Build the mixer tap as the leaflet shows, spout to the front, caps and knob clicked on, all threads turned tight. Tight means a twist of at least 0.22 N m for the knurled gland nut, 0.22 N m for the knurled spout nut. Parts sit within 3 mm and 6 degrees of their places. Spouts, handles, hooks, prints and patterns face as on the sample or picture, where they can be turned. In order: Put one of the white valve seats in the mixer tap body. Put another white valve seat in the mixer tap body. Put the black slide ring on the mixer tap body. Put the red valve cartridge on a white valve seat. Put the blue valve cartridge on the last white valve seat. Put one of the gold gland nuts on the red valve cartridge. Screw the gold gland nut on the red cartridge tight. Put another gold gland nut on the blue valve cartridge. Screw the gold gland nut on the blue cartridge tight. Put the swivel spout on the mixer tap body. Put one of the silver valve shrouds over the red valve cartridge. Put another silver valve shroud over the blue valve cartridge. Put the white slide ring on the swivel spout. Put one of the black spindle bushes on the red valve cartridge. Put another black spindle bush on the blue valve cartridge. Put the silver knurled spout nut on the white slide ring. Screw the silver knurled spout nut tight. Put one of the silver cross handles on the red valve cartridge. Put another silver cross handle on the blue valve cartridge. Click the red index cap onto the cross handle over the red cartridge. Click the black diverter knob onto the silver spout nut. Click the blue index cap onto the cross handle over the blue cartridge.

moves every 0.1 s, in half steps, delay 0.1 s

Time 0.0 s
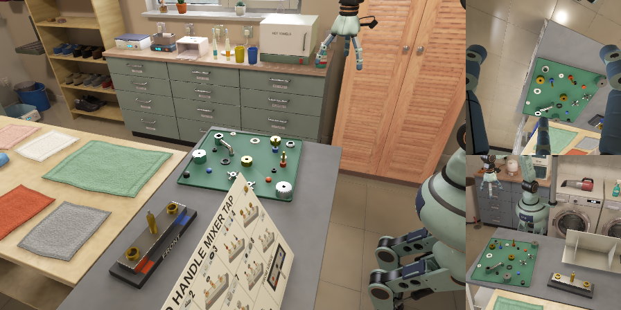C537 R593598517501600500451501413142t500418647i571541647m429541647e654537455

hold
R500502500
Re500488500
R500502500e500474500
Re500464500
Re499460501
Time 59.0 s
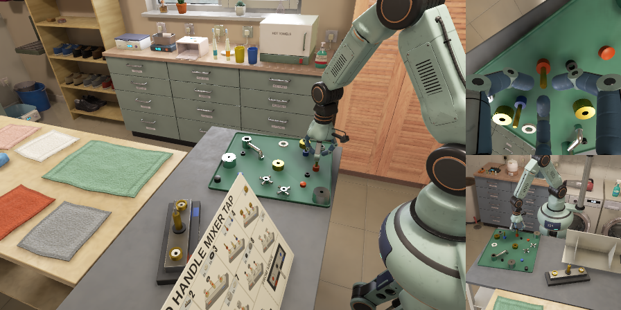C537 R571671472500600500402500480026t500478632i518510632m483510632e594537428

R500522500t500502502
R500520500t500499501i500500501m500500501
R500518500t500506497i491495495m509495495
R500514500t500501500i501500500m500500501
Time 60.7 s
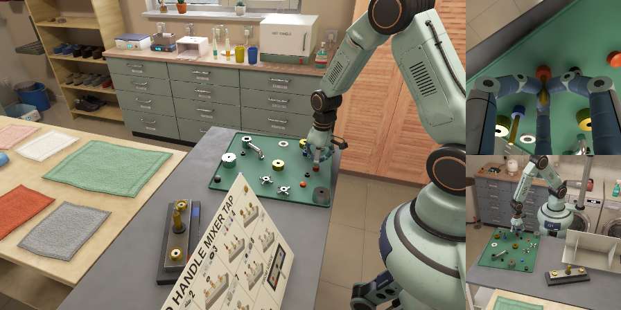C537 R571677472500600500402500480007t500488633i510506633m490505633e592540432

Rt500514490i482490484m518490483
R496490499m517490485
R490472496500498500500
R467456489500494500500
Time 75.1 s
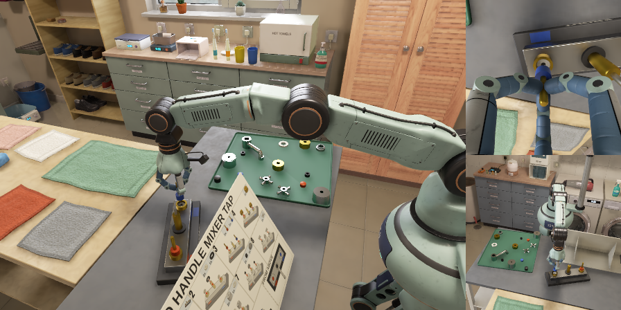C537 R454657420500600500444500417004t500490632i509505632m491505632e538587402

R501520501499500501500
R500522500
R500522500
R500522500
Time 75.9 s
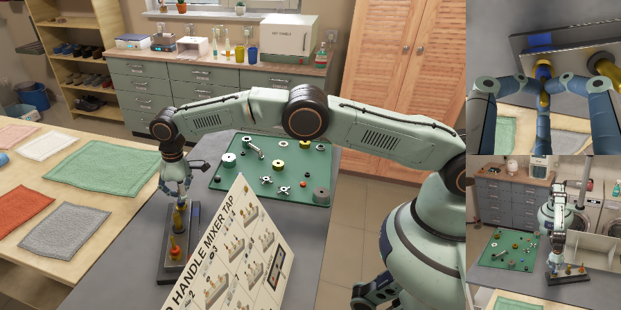C537 R454664420498600499444499417004t500490632i509505632m491505632e538587403

hold
Rt500509493i486492489m515493488
Rt500503498i495497497m506497497
Rt500499500i501500500m499500500
Rt500497500i503502500m497501500
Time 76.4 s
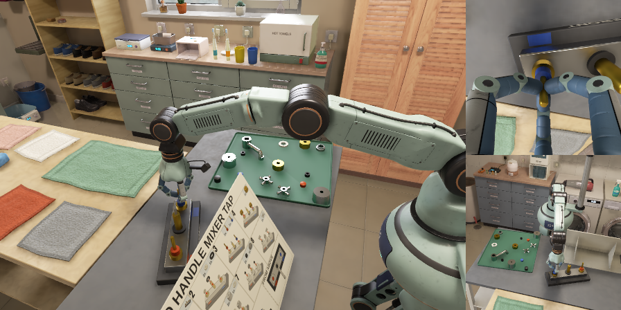C537 R454664420498600499444499417005t500490631i509505632m491505632e538587403

Rt500495500i504503500m496502500
R500504500t500482502i515509500m485509500
Rt500479502i518510502m481511501
Rt500484501i514508502m485509501
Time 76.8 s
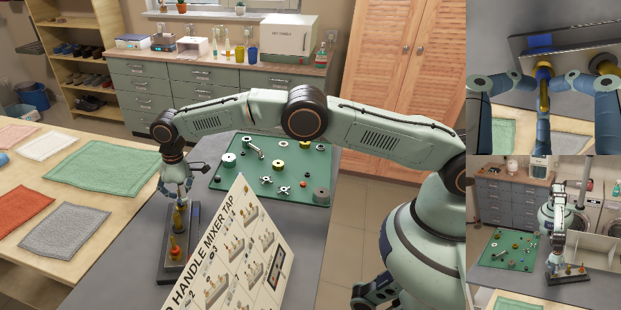C537 R454665420499600499444499417034t500474633i521512632m479512632e538588403

Rm493504501
Rt500499500
hold
hold
R501498501
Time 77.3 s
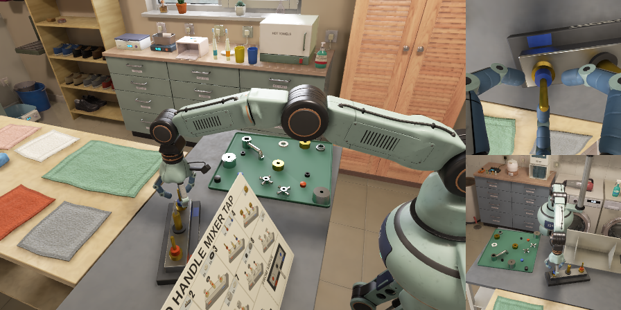C537 R454665420499600499444499417049t500467633i528516634m472516633e538588403

R505488507
R514476518500502500500
R535478542500508500500
R554488568500512500500
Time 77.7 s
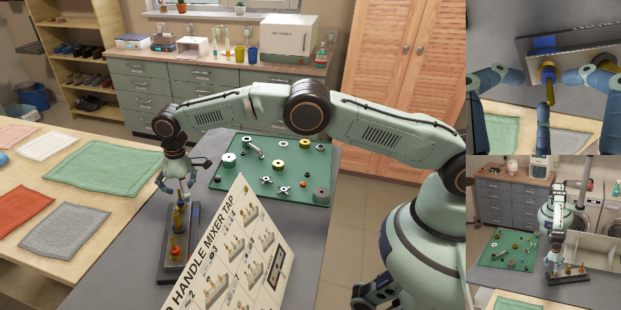C537 R458661425499600500442499418049t500468634i528516634m472516633e541581405

R569494584500514500500
R577498591500516500500
R581500592500516497500
R582502591500518497500
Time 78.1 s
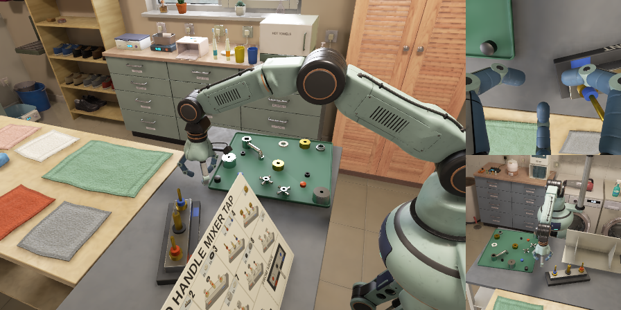C537 R474661444498600499433498426049t500468634i528516634m472516633e550568414

R585504588501520499500
R588506585501520499500
R589506583500520500500
R588508582500520500500
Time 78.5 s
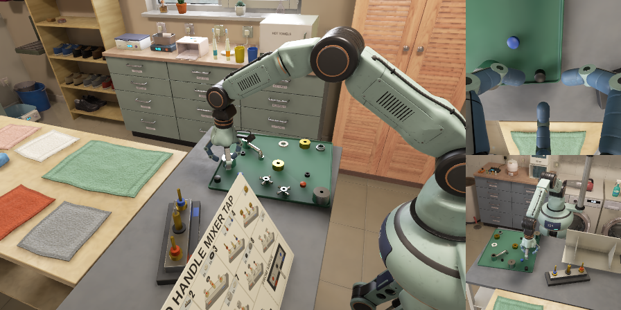C537 R494662462498600499423498437049t500468634i528516634m472516633e560559423

R592508580500522497500
R594508578500522497500
R594508575501522499500
R596510573501522499500
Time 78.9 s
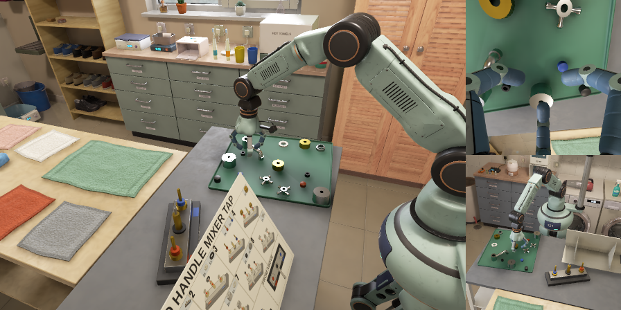C537 R512664477499600499414498449049t500468634i528516634m472516633e567556429

R597510572501520499500
R600512572501520499500
R601512567501520499500
R604512564500520497500
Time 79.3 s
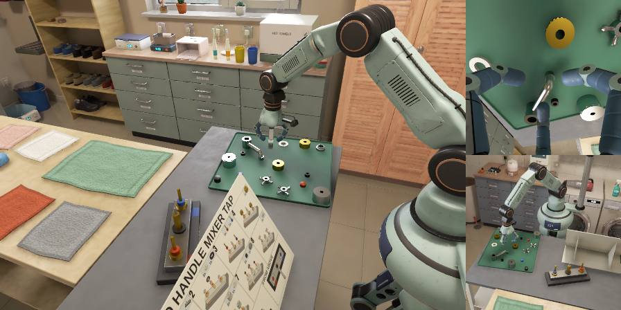C537 R537666494499600500407499464049t500468634i528516634m472516633e579553438

R602514563501520499500
R602516560501518499500
R596516552501516499500
R584516544501516499500
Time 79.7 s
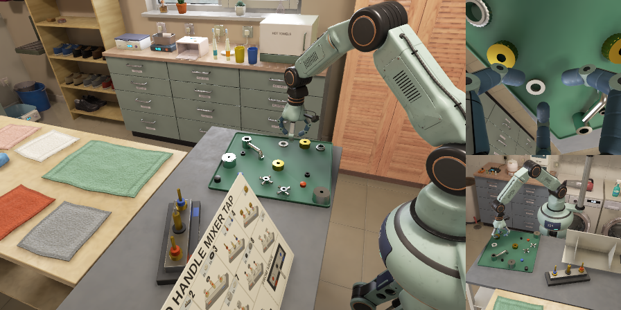C537 R556669506499600500403499476049t500468634i528516634m472516633e587553444

R562516532500516500500
R541514521500512500500
R519508509501506499500
hold
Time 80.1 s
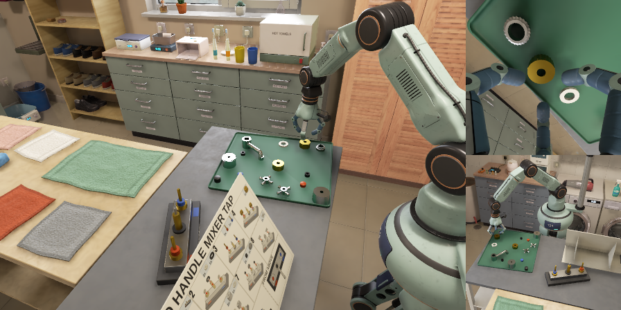C537 R569672512499600500401499487049t500468634i528516634m472516633e593555450

hold
hold
R499516501
R499534501
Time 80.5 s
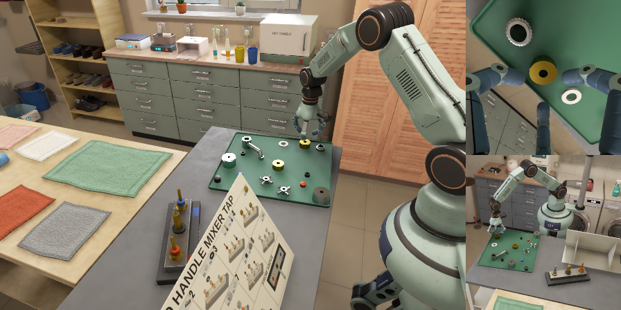C537 R569674512500600501401500487049t500468634i528516634m472516633e593556450

R499544499499500499500
R499546499
R500538500
R500524500
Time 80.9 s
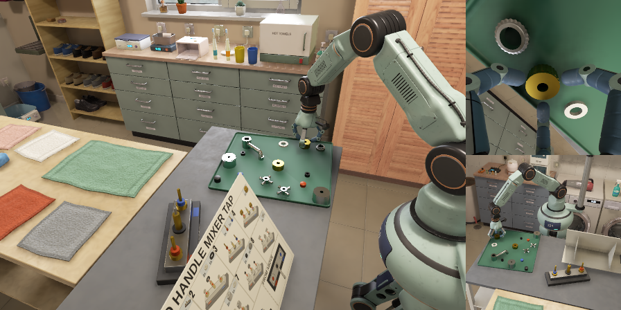C537 R569683512500600500401500486049t500468634i528516634m472516633e591561453

R500510500
hold
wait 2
Rt500505499i496498499m504498499
hold
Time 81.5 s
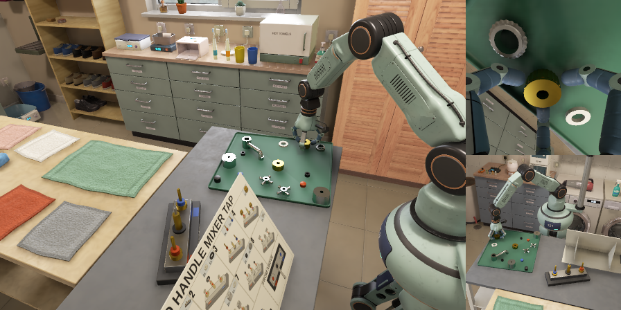C537 R569684512500600500401500486049t500468634i528516634m472516633e591562454

hold
Ri495497500m505497500
Rt500503500m500499500
Rt500505498i497498498m503498498
Rt500511495i490494493m511494493
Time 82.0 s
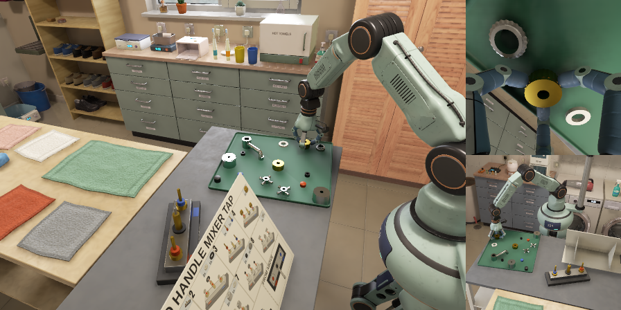C537 R569684512500600500401500486040t500472633i524514634m475514633e591562454

Rt500513494i486492491m516491491
R497492497m514491492
R491478489500496500500
R474466469500486500500i487492493
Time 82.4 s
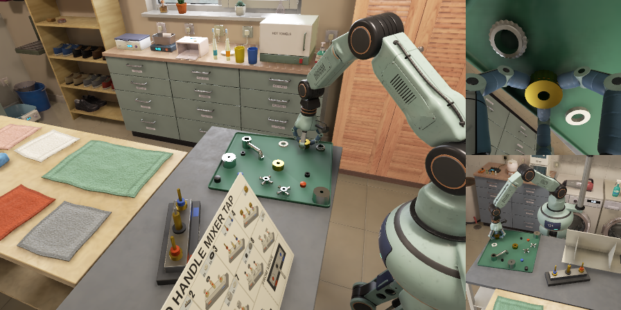C537 R568683511500600500401500486038t500474633i523514632m476514632e591560453

R453462441500474500500
R437462421500464500500t500513493i485491491m515490491
R428464410500458500500t500514492i484490489m517489489
R423466406500454500500t500516491i482489488m519488488
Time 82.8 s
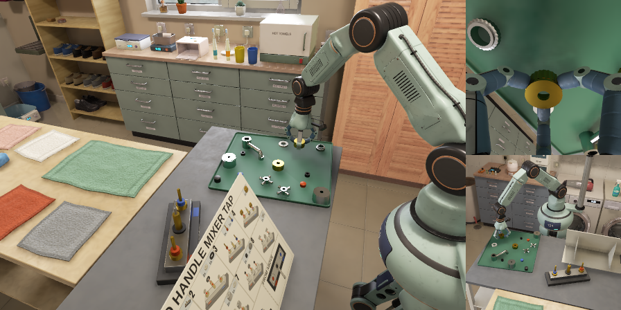C537 R559676500500600500405500469038t500474633i523513632m476514632e587553445

R423470406499452501500
R423472406497450500500
R425472405499448499500
R425472405500446500500
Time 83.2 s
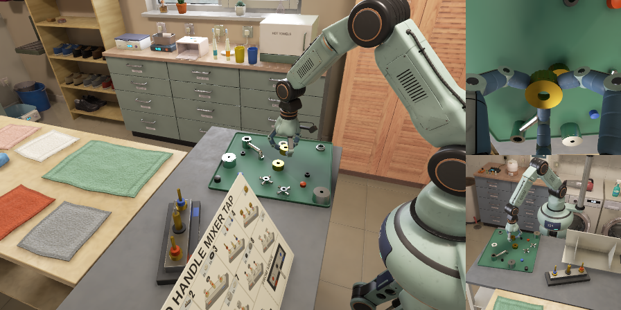C537 R542669480500600500422500437037t500474633i523513632m476515632e581546431

R423472403499442501500
R423476406499442501500
R423476406499440501500
R425476405497440500500
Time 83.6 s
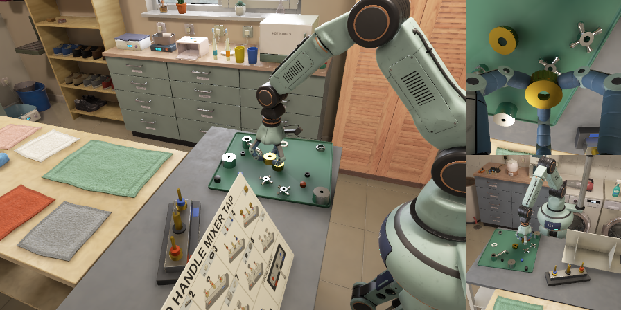C537 R523663456500600501461501408037t500474633i523513632m476515632e574543417

R423476406499438501500
R423478403500438500500
R423478403500438500500
R423478403499438501500
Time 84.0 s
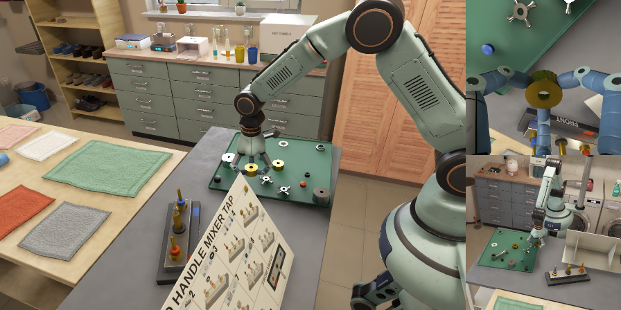C537 R506658435500600501508501400037t500474633i523513632m476515632e568543407

R423480406499440501500
R423480403499440501500i482490489m518488488
R423482403499442501500
R425484405499444501500
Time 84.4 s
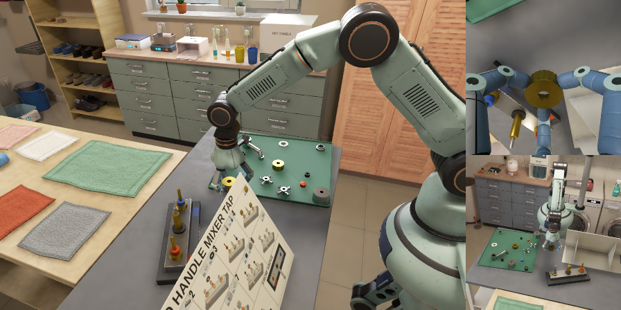C537 R489653415500600501552500414037t500474633i523514632m476515632e561548398

R423484403500446500500
R423486406500448500500
R423490403499450501500
R428494407499454501500
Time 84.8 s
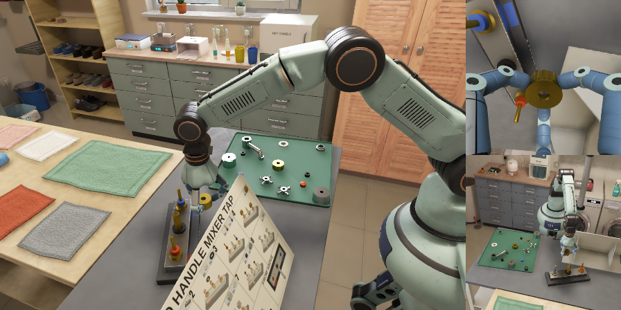C537 R473650396500600501579500439037t500475633i523514632m476515632e553555390

R434498415499456501500
R447508433499458501500
R464516456499462501500
R479514476499472501500
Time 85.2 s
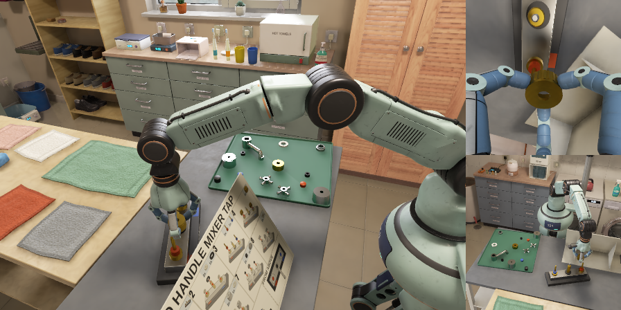C537 R459650378500600501595500469037t500474633i523514632m476515632e543570382

hold
hold
hold
hold
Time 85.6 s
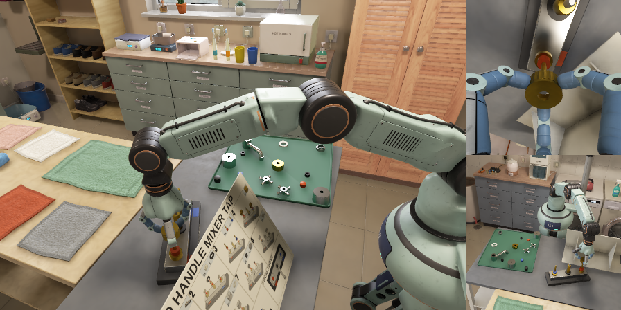C537 R456652375500600500598500481037t500475633i523514632m476515632e541574380

R499506501499500504500
R499514501499500507500
R500524503
R501532501
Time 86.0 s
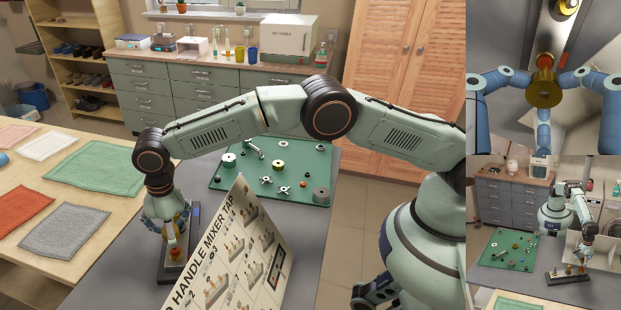C537 R456654375497600500598503481037t500474633i523514632m476515632e542573380

R500542500
R500548500
R500550500t500514491i484492491m516488490
R500544500t500512493i487494494m512490493
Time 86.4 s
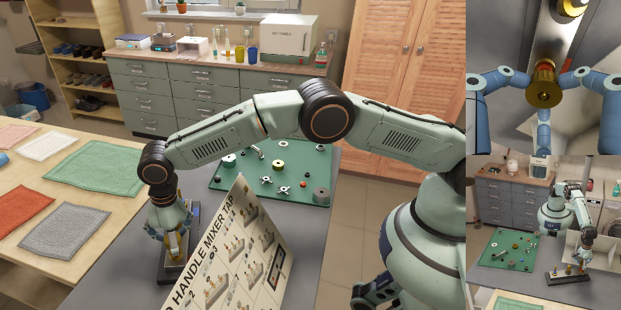C537 R456662375497600500598503481037t500475633i523514632m476515632e541575380

R500534500
R500522500m513491493
R500510500
Ri487492493m515490492
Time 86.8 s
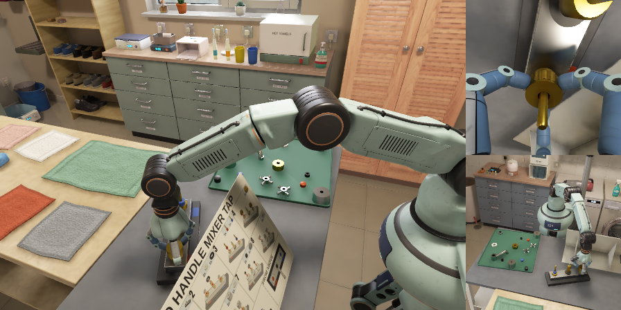C537 R456670375497600500598503481038t500475632i522515632m476514632e539579380

Rt500514492i485491492m516489491
Rt500515491i484490491m518488489
R501504501500508500500t500516490i483489490m519488488
R501504501500546500500
R501504501499586499500
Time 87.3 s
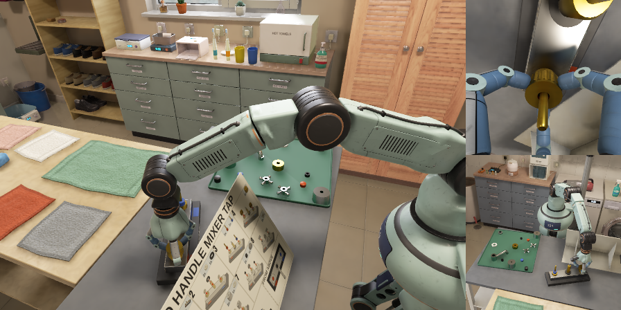C537 R456670375497600500598503479037t500475632i522514632m476514632e539579380

R501504501499604499500
R501504501500612500500
R501504501500612500500
R501504501499610499500
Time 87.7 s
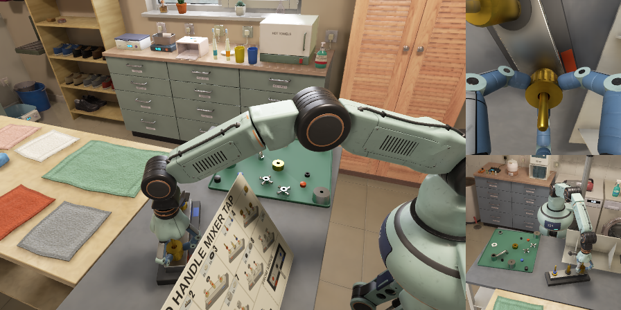C537 R456670375497600502550503413037t500475632i522515632m476514632e539579380

R501504501499608499500
R500504500500610497500
R500504500500612497500
R500504500500610500500
